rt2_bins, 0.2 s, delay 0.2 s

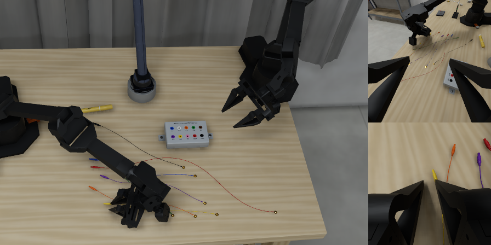R 422 -196 13, -34 -58 -74, -89 46 6, 19. L 328 179 217, 18 -84 -52, -98 -15 -9, 66. Camera 1126 -338 1402, -55 25 -80, 30 95 9

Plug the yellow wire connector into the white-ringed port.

0 127 127 128 125 126 126 182 128 128 128 128 128 128 0
